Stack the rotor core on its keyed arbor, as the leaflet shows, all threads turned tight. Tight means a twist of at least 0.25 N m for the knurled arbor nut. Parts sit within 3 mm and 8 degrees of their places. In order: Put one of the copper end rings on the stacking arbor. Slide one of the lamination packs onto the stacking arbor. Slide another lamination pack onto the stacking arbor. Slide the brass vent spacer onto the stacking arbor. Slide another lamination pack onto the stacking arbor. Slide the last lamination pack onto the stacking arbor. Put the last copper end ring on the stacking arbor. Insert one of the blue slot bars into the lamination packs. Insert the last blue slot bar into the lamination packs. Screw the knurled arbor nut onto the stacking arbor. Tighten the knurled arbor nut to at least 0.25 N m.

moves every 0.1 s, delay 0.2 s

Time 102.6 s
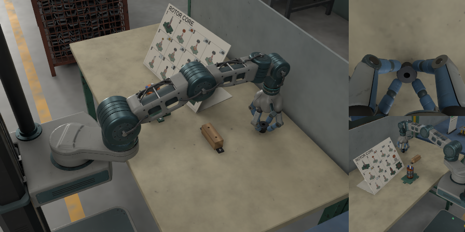C542 R582741511500600500433500575034t500473655i526500655m500525655r474500655e515671483

Rt500517491i470500483m500473485r527500485
Rt500527483i458500471m500460472r540500472
R500498500
R499490500
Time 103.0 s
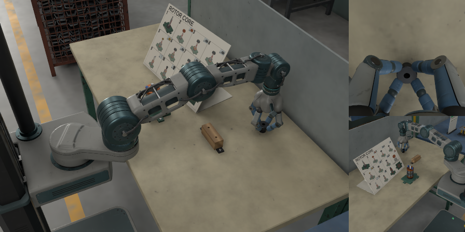C542 R582742511500600500433500575031t500474655i525500656m500524655r476500655e515671483

R496481501500498500500t500524486
R484473505500492500500
R470468508500486500500i461500473
R457468511500481500500
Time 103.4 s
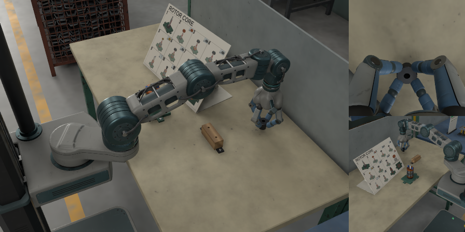C542 R580736511500600500432500573030t500475655i525500656m500524655r476500655e514669483

R449472514500476500500
R444477516500472501500e463470488
R442479517500471501500e463475489
R442480516500469501500
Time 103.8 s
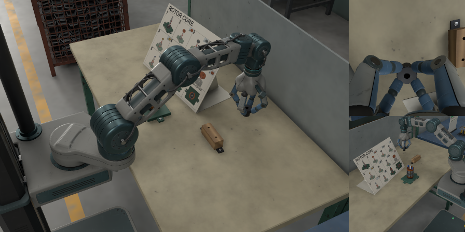C542 R562724516501600500413501549030t500475655i525500656m500524655r476500655e502654479

R442481516500467501500
R442481517500467501500
R442482517500467501500
R442483517499466501500
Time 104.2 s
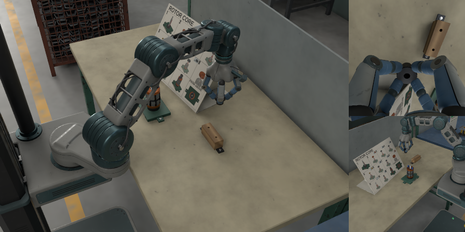C542 R537716523501600501400501504030t500475655i525500656m500524655r476500655e486643475

R442484517499467501500
R441486517500468501500
R441488517500469501500
R441491518500472501500
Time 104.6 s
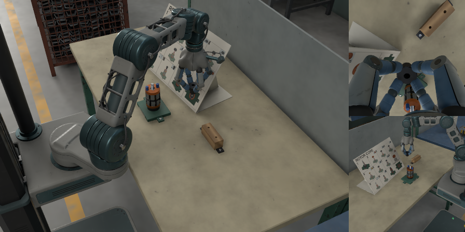C542 R512709530501600500410501457030t500475655i525500656m500524655r476500655e472635472

R444494518500475501500
R451498515500480500500e483498501
R460500511500486500500
R472501508500491501500
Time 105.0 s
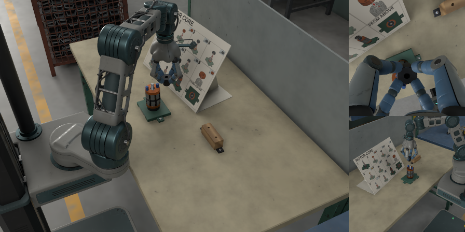C542 R487706538501600501434501425030t500475655i525500656m500524655r476500655e462630471

R483501505500494501500
R492500503
hold
hold
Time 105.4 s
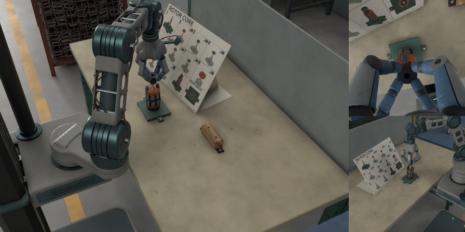C542 R477706541501600501444501417030t500475655i525500656m500524655r476500655e458630471

Rt500525485r537500474
hold
R500502500
R500504500
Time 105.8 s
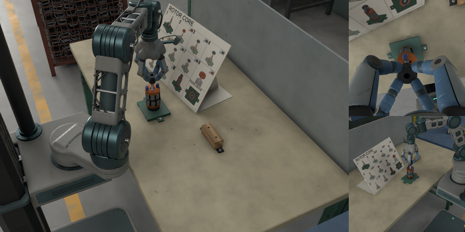C542 R476706541500600501444501417030t500475655i525500656m500524655r476500655e458630471

R500505500
R500505500
R500505500
R500505500
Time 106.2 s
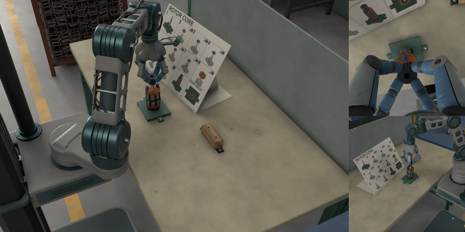C542 R476708541500600501444501417030t500475655i525500656m500524655r476500655e458630472

R500505500
R500505500
R500505500
R500505500
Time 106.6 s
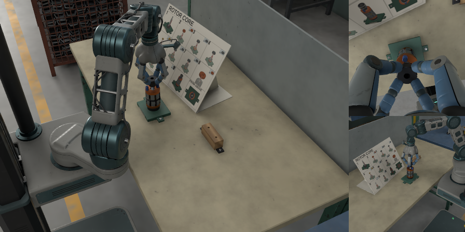C542 R476711541500600501444501417030t500475655i525500656m500524655r476500655e458631472

R500505500
R501504500
R500499500i461500474m499463475r537500475
hold
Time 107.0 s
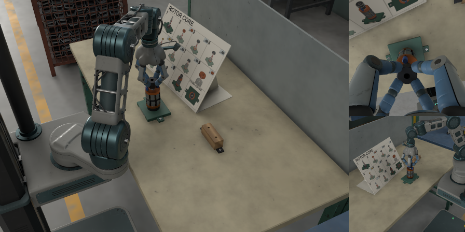C542 R476712541500600501444501417030t500475655i525500655m500524655r476500655e458631473

hold
hold
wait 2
R501500500500512500500
R501500500501527500500
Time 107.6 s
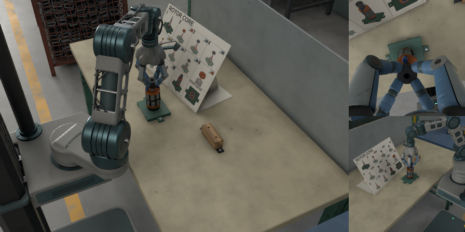C542 R476712541500600500444500417030t500475655i525500655m500524655r476500655e458631473

R501500500501541499500
R501500501500550499500
R501500501500555500500
R501500501501556500500e498504500
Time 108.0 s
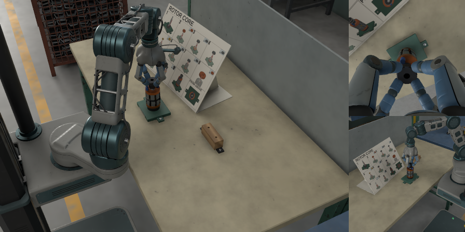C542 R476712541500600501419501442030t500475655i525500655m500524655r476500655e458631473

R501500501501556500500
R501500501501556500500
R501500501500556500500t500526484m499463475
R501500501500556500500
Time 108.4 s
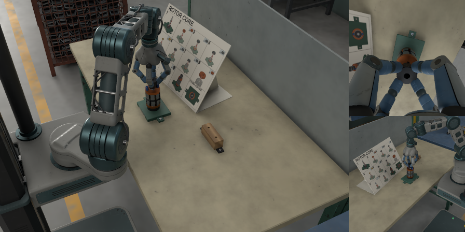C542 R476713541500600500402500520030t500475655i525500655m500524655r476500655e458632473

R501500501500556500500e498505501
R501500501500556500500
R501500501500555500500
R502500501500555500500
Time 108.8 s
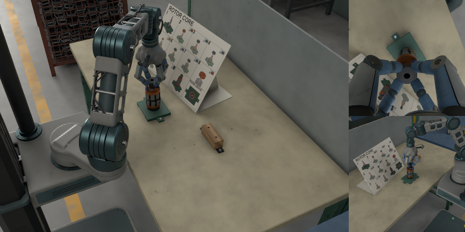C542 R477713541500600500449500586030t500475655i525500656m500524655r476500655e457633473

R501500501500556500500m499463475
R502500501500556500500m499463475e499505501
R502500501500556500500m499463475
R501500500501556500500m499463475
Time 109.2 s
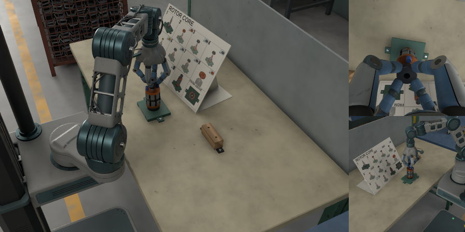C542 R477713541500600500529500596030t500475655i525500656m500524655r476500655e457633473

R502500500501556500500m499463475
R502500500500556500500m499463475
R501500500500556501500m499463475e499505501
R501500500501555501500m499463475
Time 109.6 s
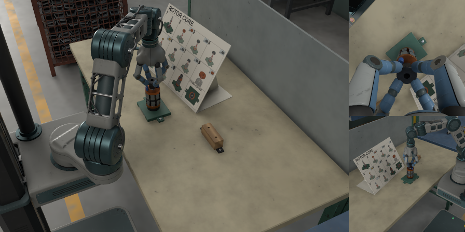C542 R477713541501600501590499544030t500475655i525500656m500524655r476500655e456634473

R501500500501555500500t500526483i462500475m499463475
R501500500500556500500m499463475
R501499500501556501500m498463475e499504500
R501499500501556501500t500526484m498463475
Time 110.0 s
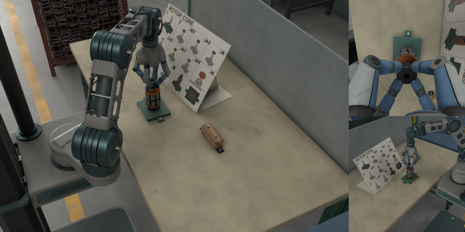C542 R477713541501600500593500464030t500475654i525500655m500524655r476500655e456636473

R501499500501556500500m498463475
R501500500501554500500m498463475
R501499500501547500500m498463475
R501499500501538500500m498463475e497505500
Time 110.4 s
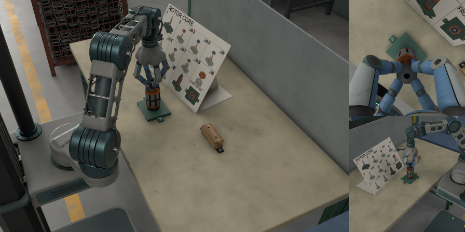C542 R477713541500600500536500407030t500475654i525500655m500524655r476500655e455637473

R501500500501522500500m498463476
Rm498463475
Rm498463476
Rm498463476
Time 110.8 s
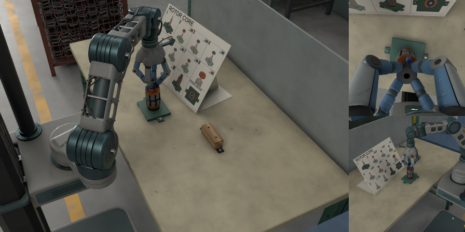C542 R476713541501600500481500402030t500475654i525500656m500524655r476500655e454638473

R500499500m498463476
R500499500500500500500m498463476
Rm498463476
Rm498463476
R500500500t500523487i466500480m498468480r532500480
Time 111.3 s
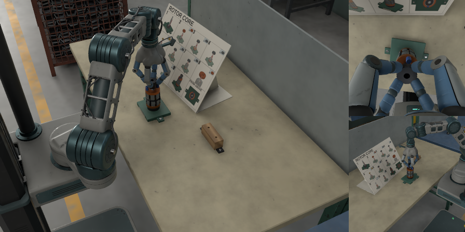C542 R476713541500600500481500402030t500475654i525500656m500524655r476500655e454638473

R501500500501499500500t500510495i485500493m499486493r514500493
R501500500501496500500t500499500i501500500m500501500r499500500
R501500500501485500500t500497500i503500500m500503500r497500500
R501500500500472500500t500497500i504500500m500503500r497500500
R501500500500459500500t500498500m500502500
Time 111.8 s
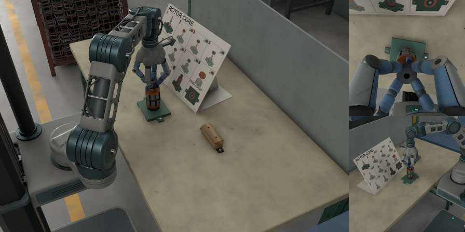C542 R476713541500600500483500401032t500474654i526500656m500525655r475500655e454638473

R501500500500450500500
R500500500500445500500
R500500500500444500500
R500500500500444500500t500498501i503500501m500504501r496500501
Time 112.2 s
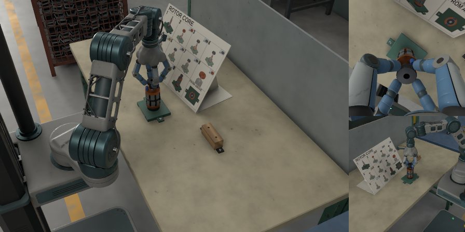C542 R477713541500600500539500408039t500471655i530500656m500529656r471500656e455637473

R500500500500444500500t500497502i504500501m500505501r495500501
R500500501500443500500
R500500500500443500500t500497501i503500501m500503501r497500501
R500499500500444500500t500497501m500502501r498500501
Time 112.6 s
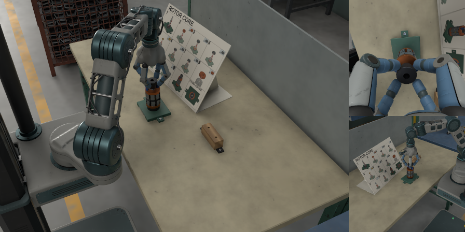C542 R477713541500600500594500467043t500469655i532500656m500531656r469500656e456635473

R500499500500444499500m500502501r498500501
R500500500500444499500e499500501
R500500500500444500500i501500500
R500500500500444500500m500501500r499500500
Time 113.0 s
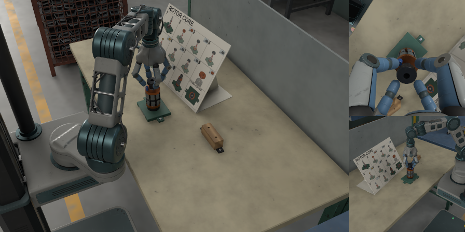C542 R477713541500600500587500548050t500466657i534500657m500534657r466500657e457633473

R501500501500444500500t500499500
R500500501499444499500
R500500499499444499500e499500500
R499500500500444500500
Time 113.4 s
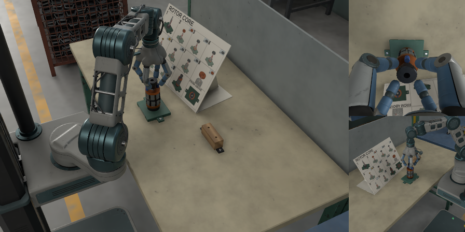C542 R477713541500600501523499597051t500465657i535500657m500535658r465500657e458632473

R500500500500444500500
R500500500500444499500
R500500500500444499500
R500499500500444500500
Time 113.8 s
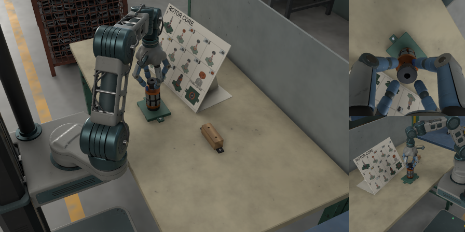C542 R477713541500600501443499582052t500464657i535500657m500535657r465500657e458632473

R500499500499444500500e500501501
R500500500499444499500
R499500500500444499500
R500500500500451500500
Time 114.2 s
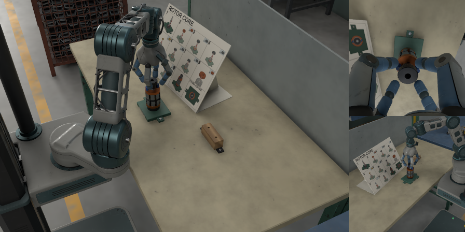C542 R477713541500600500401500512052t500464657i535500657m500535657r465500657e458631473

R500500500500460500500
R500500500500476500500
R500499500500491500500
hold
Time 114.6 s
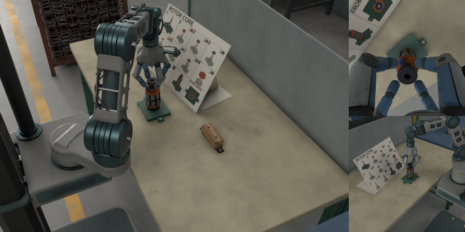C542 R477713541500600500418500443052t500464657i535500657m500535657r465500657e459630473

R500500500
Rt500503500i497500500m500496500r503500500
R500500500500501500500t500509500i495500500m500495500r505500500
R500500500500502500500t500504500m500495500
R500500500500504500500t500504500i495500500m500495500r505500500
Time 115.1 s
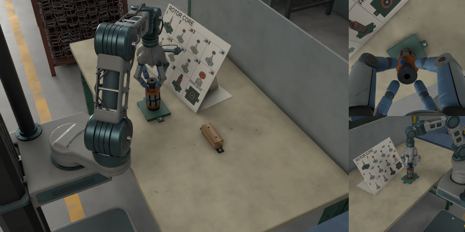C542 R477713541500600500423500437051t500465657i535500657m500535657r465500657e459630473

R500500500500505500500t500503500i495500500m500495500r505500500
R500500500500510500500t500501499i498500499m500497499r502500499
R500500500500518500500t500510496i485500494m500485494r515500494
R500500500500533500500t500517492i474500487m500473486r526500487e498504499
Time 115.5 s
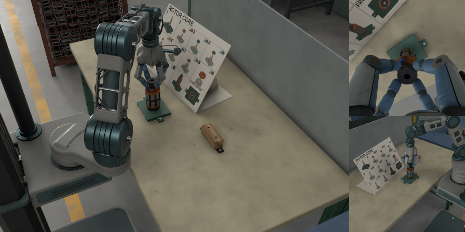C542 R477713541500600500420500440040t500471657i530500657m500529657r470500657e459630473

R500500500500548500500t500522489i467500480m500465479r534500480
R500499500501556500500i468500481r532500481
R500499501500557500500t500519490i470500482m500469481r530500482
R500499501500557500500t500518491i471500483m500470482r529500483
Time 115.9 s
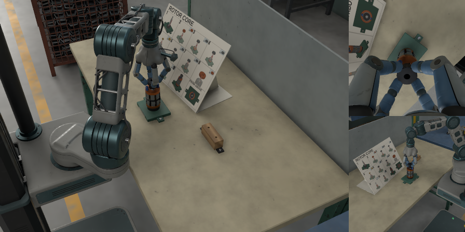C542 R477713541500600500401500484031t500475655i525500656m500525656r475500656e458631473

R500499501500557500500t500517492i472500484m500470483r528500484
R500499501500557500500m500471483e498504499
R501499501500557500500
R501499501501557500500
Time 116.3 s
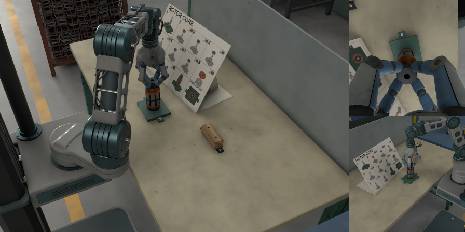C542 R477713541500600500423500563031t500476655i525500656m500525656r475500656e458631473

R501499501501557500500i473500485m500471484r527500485
R501499501501557500500
R501499501500557500500e498504500
R501499501500558500500
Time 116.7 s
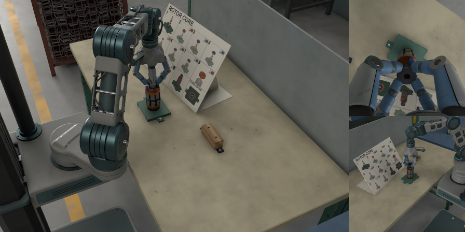C542 R477713541500600500496500600031t500475655i525500656m500525656r475500656e458632473

R501499501501558500500
R501499501501557500500
R501499501501557500500
R501499501500557500500e498505500
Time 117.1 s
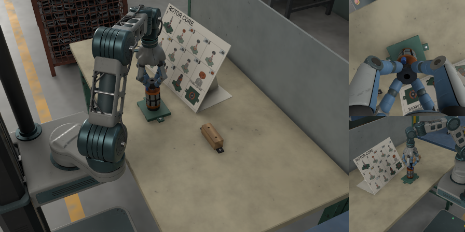C542 R476713541500600500573500568031t500475655i525500656m500525656r475500656e457633473

R501499500500557500500
R501499500501557500500
R501499500501557500500
R501499500501557500500
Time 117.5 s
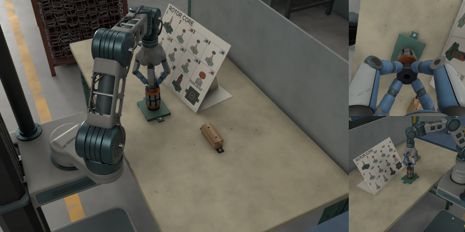C542 R476713541500600499600500491031t500475655i525500656m500525656r475500656e456635473

R501499500500557500500e498504500
R501499500500557500500
R501499500500557500500t500516492m500472484
R501499500500550500500
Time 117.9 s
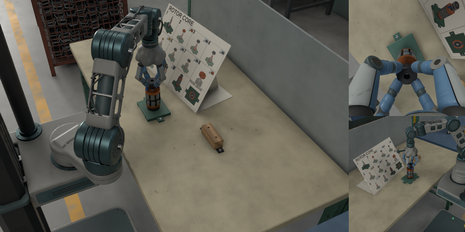C542 R477713541500600500567500426031t500476655i525500656m500525656r475500656e456635473

R501499500500541500500e496507499
R500499500501525500500
hold
R500499500500501500500
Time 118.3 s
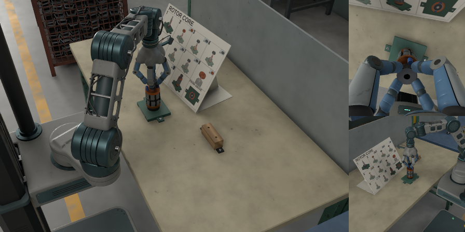C542 R477713541500600500489500401031t500476655i525500656m500525656r475500656e455637473

hold
Rt500514494i476501488m500475487r524501488
R501499500500499500500t500506498i490500496m500489496r510500496
R501499500500497500500t500499500i501500500m500501500r499500500
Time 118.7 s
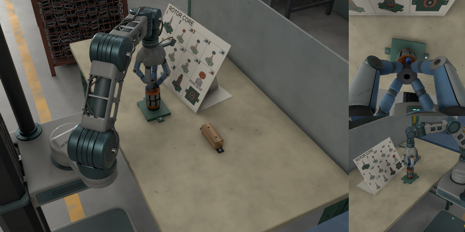C542 R477713541500600500481500402031t500476655i525500656m500525656r475500656e455638473

R500499500500486500500t500497500i503500500m500503500r497500500e499502500
R500500500500472500500t500496500i505500500m500504500r496500500
R500500500500458500500t500492501i508500500m500507500r493500500
R501500500500449500500i507500501
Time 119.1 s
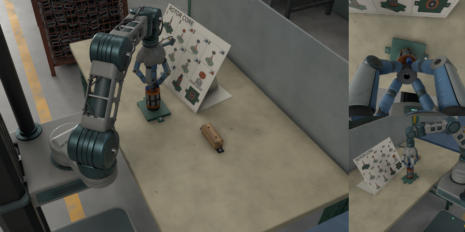C542 R477713541500600500490500401035t500474656i527500656m500528657r472500657e455638473

R500500500500445500500t500495501r495500501
R500500499500444499500
R500500500500444499500
R500500500500444500500i501500500m500501500
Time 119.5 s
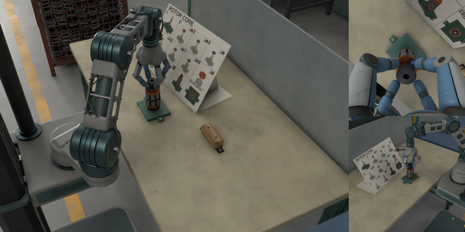C542 R477713541500600500557500418049t500466657i534500657m500534657r466500657e456637473

R500500500500444500500
R500500500499444500500
R500500500499444500500t500499500
R500500500500444500500
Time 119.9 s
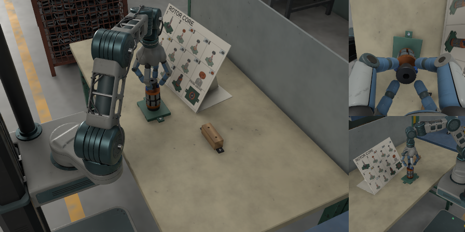C542 R477713541500600501597500477051t500465657i535500657m500535657r465500657e456634473

R499500500500443500500e500500500
R500499500500444500500
R500500500500444500500
R500500500500444499500
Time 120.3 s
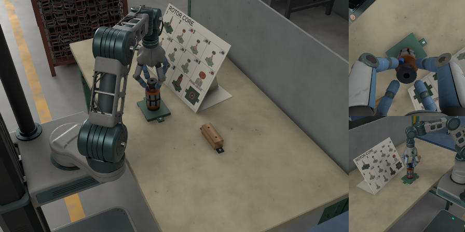C542 R477713541500600500575500566052t500464657i535500657m500536657r465500657e457633473

R500500500500444499500
R500500500499444500500e500501501
R500500500499444500500
R500500500500444500500
